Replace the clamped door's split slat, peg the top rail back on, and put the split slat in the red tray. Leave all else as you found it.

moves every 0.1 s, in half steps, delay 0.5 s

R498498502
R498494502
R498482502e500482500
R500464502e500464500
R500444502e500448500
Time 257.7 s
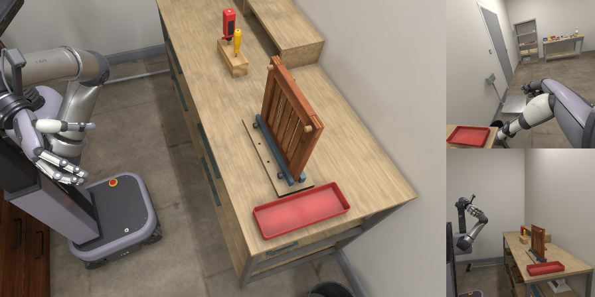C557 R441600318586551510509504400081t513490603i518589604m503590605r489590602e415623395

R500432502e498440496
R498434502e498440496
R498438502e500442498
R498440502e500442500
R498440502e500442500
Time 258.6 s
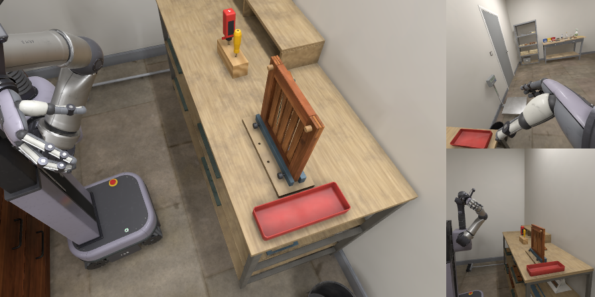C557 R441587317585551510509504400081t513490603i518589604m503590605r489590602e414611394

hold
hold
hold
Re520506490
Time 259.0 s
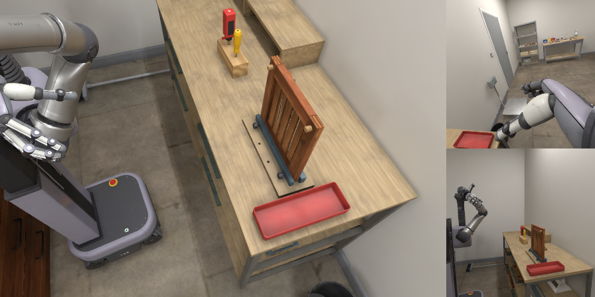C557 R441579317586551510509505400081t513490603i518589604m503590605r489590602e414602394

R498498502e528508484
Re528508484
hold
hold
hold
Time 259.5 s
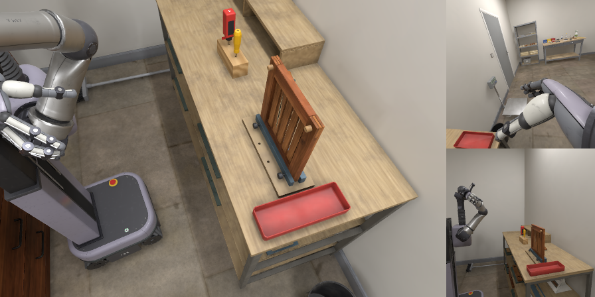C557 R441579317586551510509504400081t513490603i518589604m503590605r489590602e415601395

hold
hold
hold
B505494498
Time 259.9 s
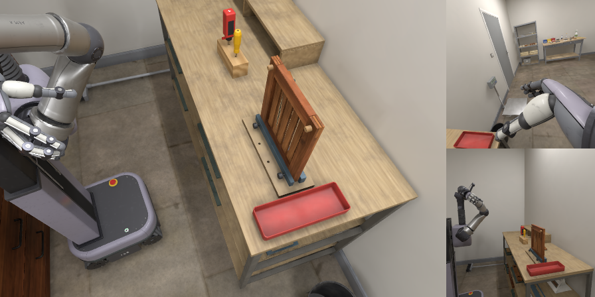C557 R441579317585551510509504400081t513490603i518589604m503590605r489590602e418603393

B514484493
B523473488
B531464485
B536458483
B538455481
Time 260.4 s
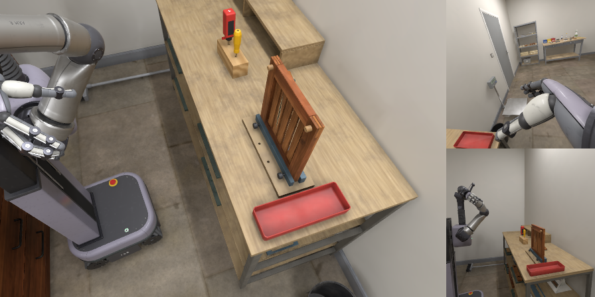C557 R441579317586551510509504400081t513490603i518589604m503590605r489590602e419603392

B538455481
B535458483
B530465486
B522474489
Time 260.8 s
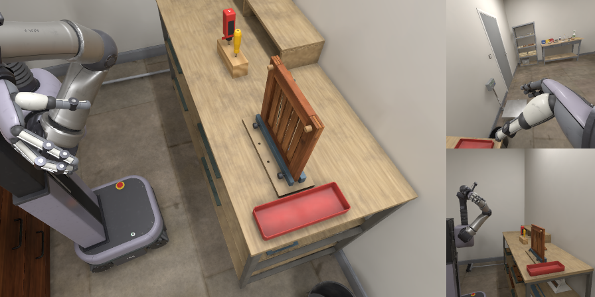C557 R450578309586551507506504400081t513490603i518589604m503590605r489590602e431603385

B513485493
hold
hold
hold
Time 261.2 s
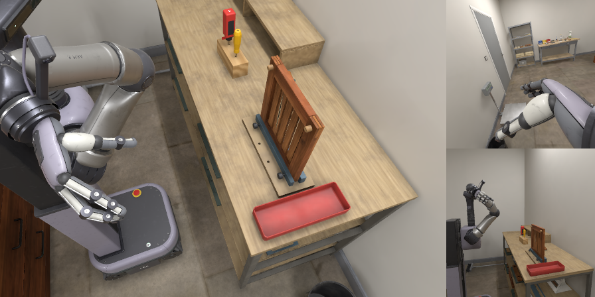C557 R470579292586551503500504400081t513490603i518589604m503590605r489590602e453603369

hold
hold
hold
hold
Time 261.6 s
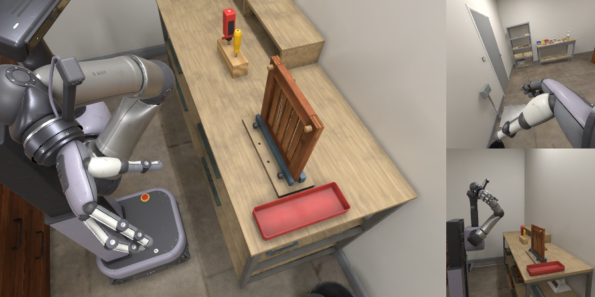C557 R477579286586551501498504400081t513490603i518589604m503590605r489590602e462603363

hold
E513510
E537529
E560547
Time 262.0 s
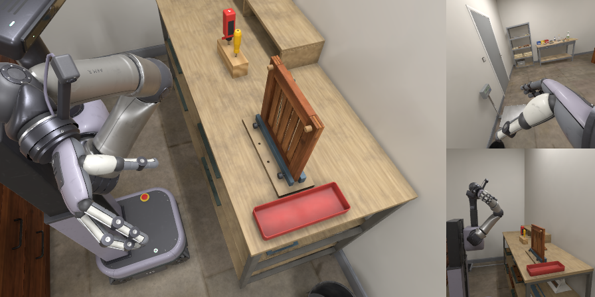C557 R476579286586551501498504400081t513490603i518589604m503590605r489590602e462603363

E566552
E550539
hold
hold
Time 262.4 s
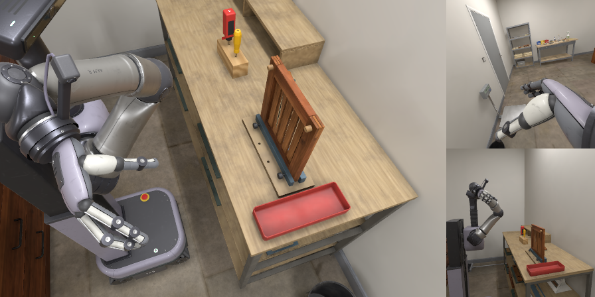C557 R476579286586551501498504400081t513490603i518589604m503590605r489590602e462603363

hold
hold
hold
hold
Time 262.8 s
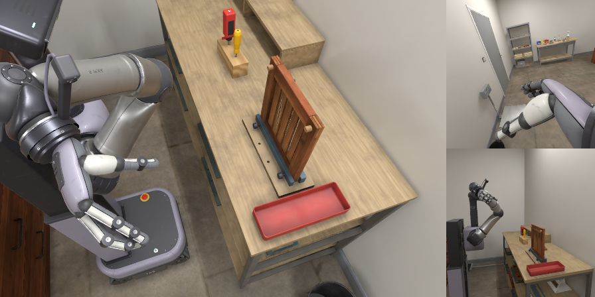C557 R476579286586551501498504400081t513490603i518589604m503590605r489590602e462603363

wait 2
Ri501500500r500487501
Ri502500500m501500500r500463494
Rm502500500r502447471
Rr502459456
Rr502482463
Rr501496482
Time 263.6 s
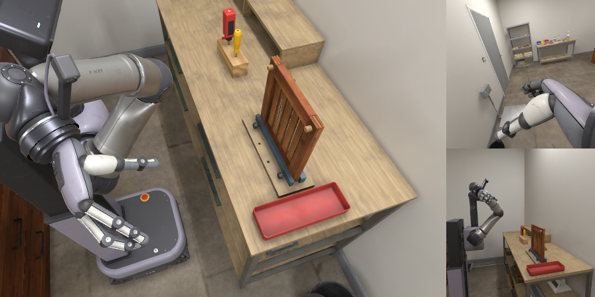C557 R476579286586551501498504400081t513490603i518589604m503590605r489590602e462603363

Rr500499494
R502500502502500500500t500502501i500496501m500498500r500500496
R520520494519500496500t500511501i500486501m500489500
R544546482541502487500t500511501i500486501m500488500e508502489
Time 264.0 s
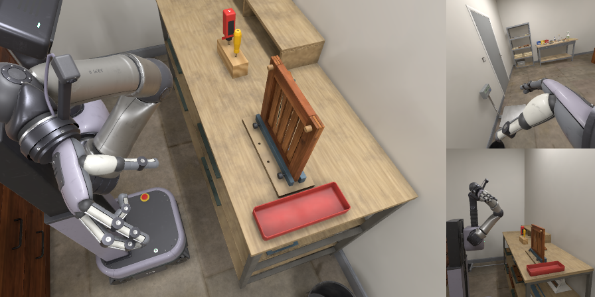C557 R476579286586551501498504400081t513490603i520589604m505590605r491534568e462603363

R566570476561502481500t500513500i500489500m500488500e504498491
R578582474571504479500t500511500i500490500m500488500e507498487
R581586479575504480500t500513500i500489500m500488500
R581590483577506482500t500514500i500489500m500488500
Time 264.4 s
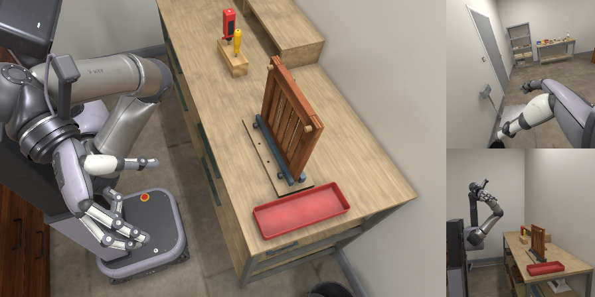C557 R476579286586551501498505400081t513491604i520586605m505588605r491533556e462603363

R581592491576506486500t500509500i500496500m500491500
R580592497576508488500t500508499i500496499m500496499r500500499
R576592506577508490500t500499500i500497500m500498500r501500500
R575592514577510490500t500503500i500496500m500496500r500500501
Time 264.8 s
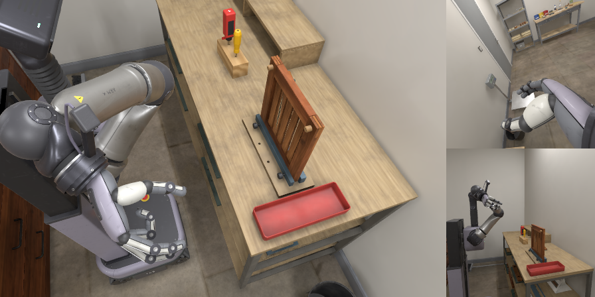C557 R486589283591540514499536407052t513506604i520570606m505572605r491534555e463602361

R571592522579510493500t501511498i500494499m500493499r500500499
R570592528578510497500t500501500i500498500m500499500r499500500
R567590533578510499500t500506499i500496499m500497499
R564588539577510501500t499496501i500502501m500501501r500500501
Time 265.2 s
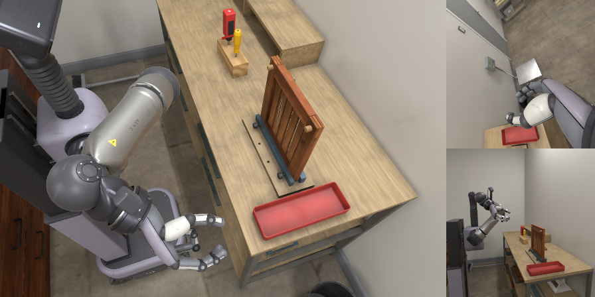C557 R499603281594523524501571430031t513518604i520562605m505562605r491534555e466603358

R558586546579510503500
R555582551578510505500e495492493
R552578557578510507500i500501500
R550574560578510507500
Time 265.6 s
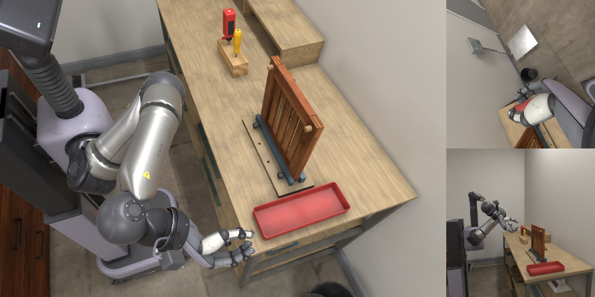C557 R511617284596508526502594466022t513523604i520557605m505558605r491534555e469605356

R546570566577510511500
R544568569577508511500
R539562571577508513500e491484484
R535558574577508515500e486478479
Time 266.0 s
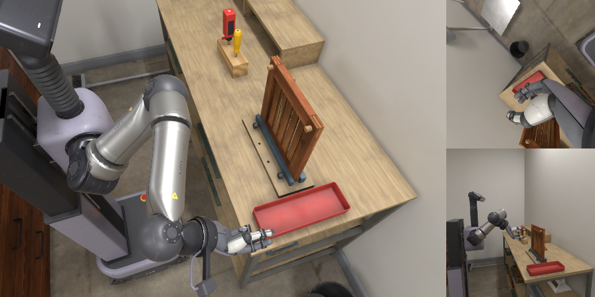C557 R521631290598498521500600508026t512520604i520559606m505558605r491534556e470606355

R532550575577508515500
R528546579576506517500
R525542580576506517500
R523538580576506519500
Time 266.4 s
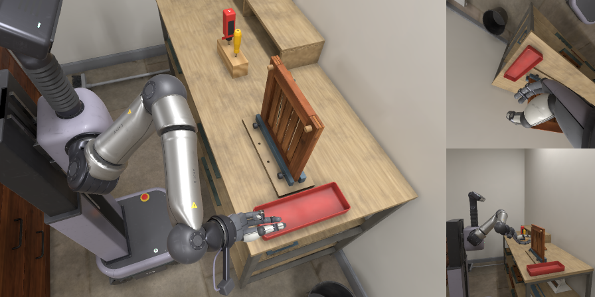C557 R529642300599495514498587549026t512520604i520559606m505558606r492534556e469606355

R521532579576504519500
R518526579576504519500
R516520578576504519500
R514514578575502521500
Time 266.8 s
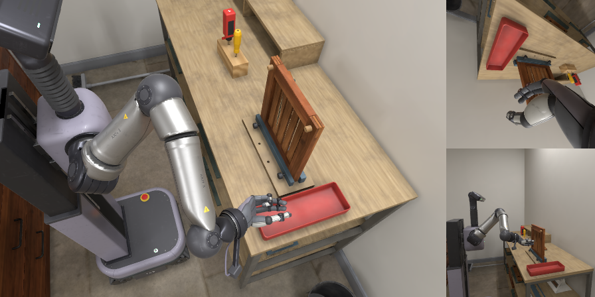C557 R535651311600497508495559581026t512520604i520559606m505558606r492534556e468603352

R510508575575502521500
R508504573577500521500
R507500571577500521500
R505496568578500519500
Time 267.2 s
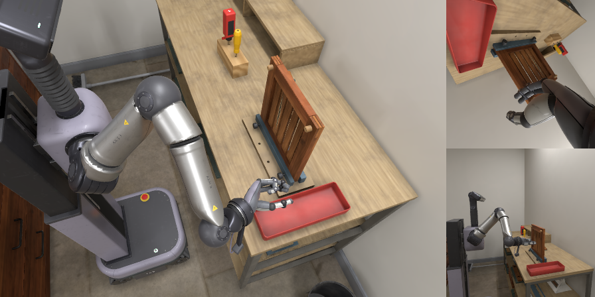C557 R539656323600504505494520598026t512520604i520559606m505558606r492534556e467602349

R504492564576500519500
R502488562576500519500
R501484557576500519500
R500480553576500519500
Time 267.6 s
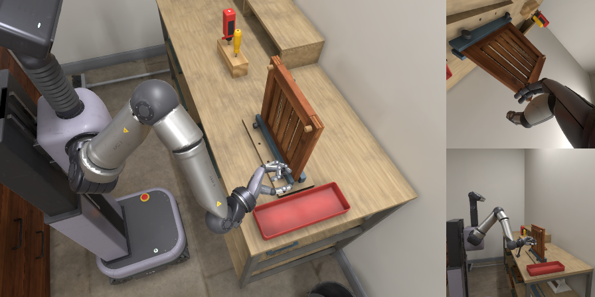C557 R541658335599512507495477597026t512520604i520559606m505558606r492534556e467600345

R501476549576500519500
R500474545576500519500
R499472538576498517500
R498470534576500517500
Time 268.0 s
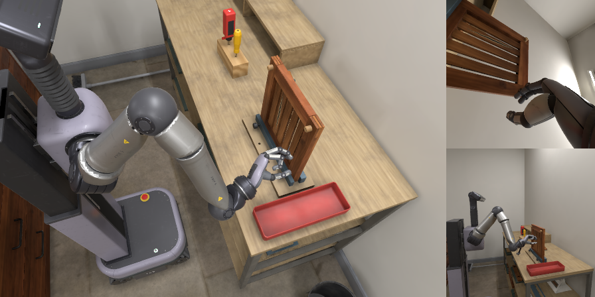C557 R542658345597518514500439579026t512520604i520559606m505558606r492534556e467599339

R497470528579500515500
R495470524579500515500
R494470519577500515500
R493470513577502515500
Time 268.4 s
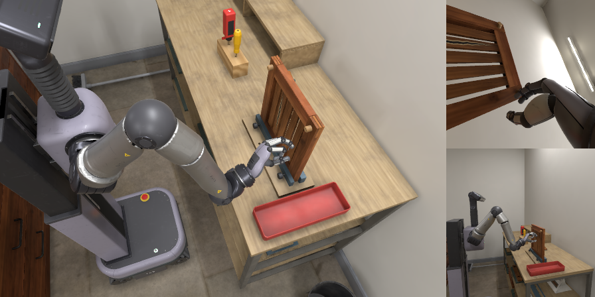C557 R542654353596520521508412547026t512520604i520559606m505558606r492534556e467599332

R492470509577504513500
R493472503577504513500
R492474498577504513500
R491474494577506513500
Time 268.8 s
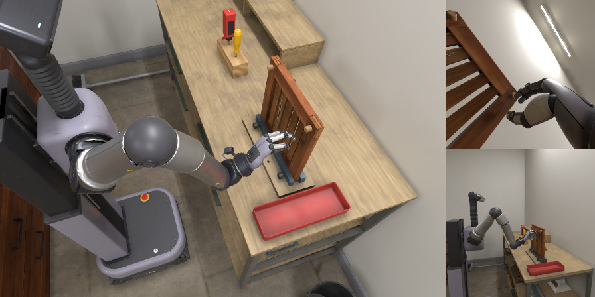C557 R542650357594517529516401506026t512520604i520559606m505558606r492534556e467601323

R489476492573506512500
R491478492567506511500
R493482495553506508500e503516482
R494488497538504505500e503508493
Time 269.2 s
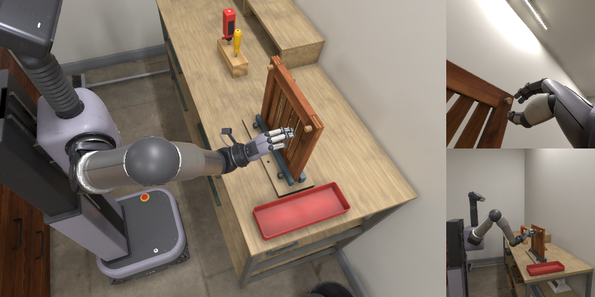C557 R541645359594510534523409465026t512520604i520559606m505558606r492534556e469605315

R496492499
R496496499510502500500
R498498500
hold
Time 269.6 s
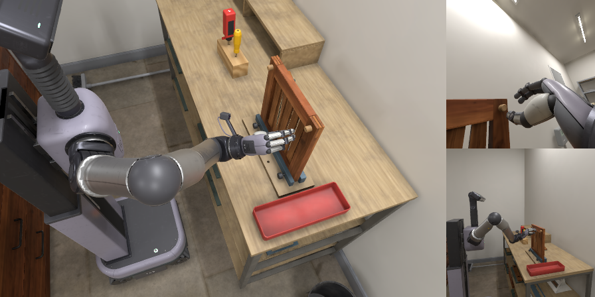C557 R540641357594503533526431432026t512520604i520559606m505558606r492534556e470609309

hold
hold
hold
R497498504
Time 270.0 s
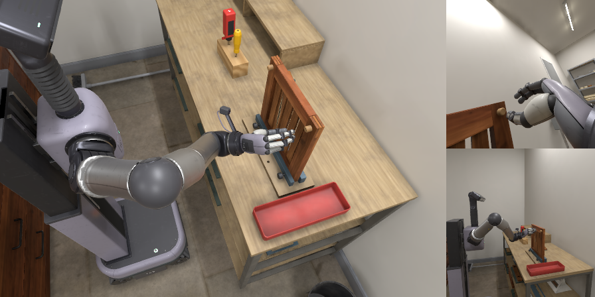C557 R539640357595500532526441424026t512520604i520559606m505558606r492534556e470610308

R495498505
hold
R497498504
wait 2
R523500508
R546504515
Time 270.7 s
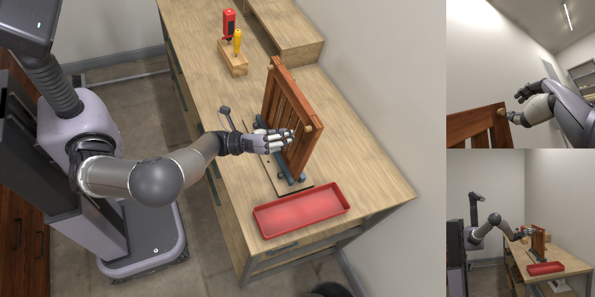C557 R539640357595500532525441423026t512520604i520559606m505558606r492534556e470610308

R557504519
R554504518
R544500516
R536498515
R522498510
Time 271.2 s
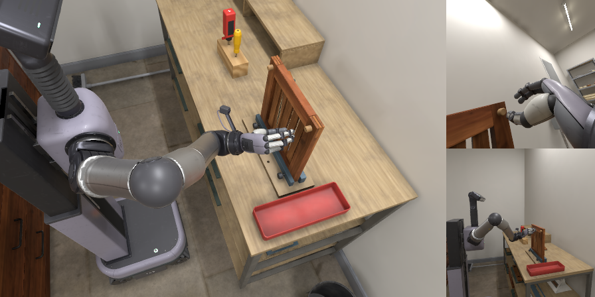C557 R540640357595500532525441423026t512520604i520559606m505558606r492534556e471610308

hold
hold
R500498502
hold
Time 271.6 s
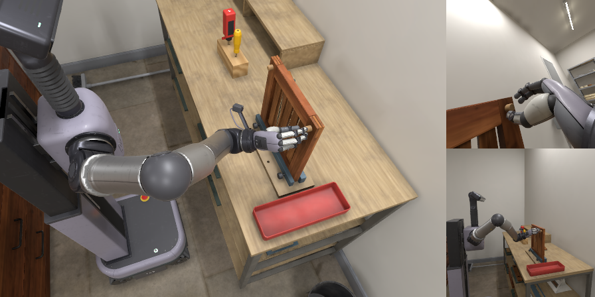C557 R549641360595500532525441423026t512520604i520559606m505558606r492534556e474612312

hold
Rt500505500i500495500m500495500
Ri500494500
Rt500505500i500494500m500494500
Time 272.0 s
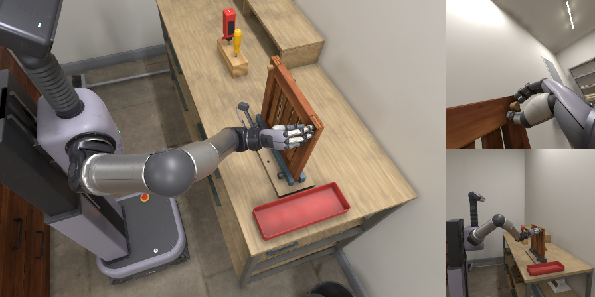C557 R552641361595500532525441423026t512520604i520559606m505558606r492534556e475613314

Rt500504500i500494500m500494500
Rt500504500i500494500m500494500
Rt500504500i500494500m500496500
Rt500499500i500494500m500500499
Ri500494500
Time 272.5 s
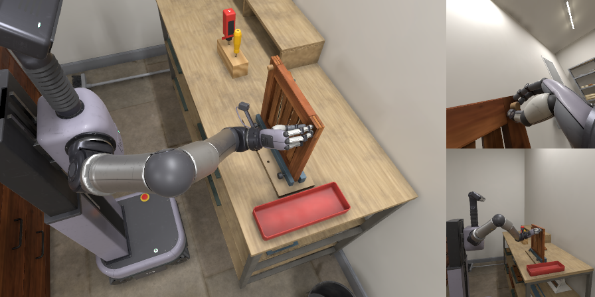C557 R552641361595500532525441423018t512524604i520554606m505554606r492534556e475613314

Rt500506498i500497498m500495498r500500499
Rt501511497i499496497m500493498r500500497
R496500501t501509498
R484500497t501509498
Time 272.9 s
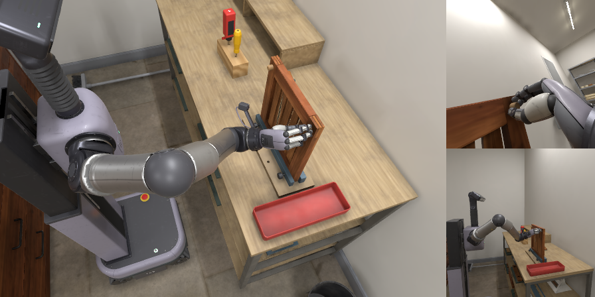C557 R552641361595500532525441423011t513526605i520548606m505551607r492534556e475613314

R471500492t500508498m500493497r500500498
R459498488r500500498
R450498486500498502500r500500498
R436504486496498509500r500500498
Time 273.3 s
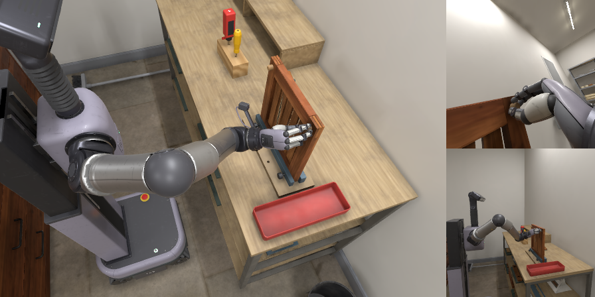C557 R552641361595500532525441423008t513527604i520546605m505550606r492534554e475613314

R425516490494500519500r500500498
R431532501487500536500
R444548516482500554500i499498500r500501498
R458558529477500565500
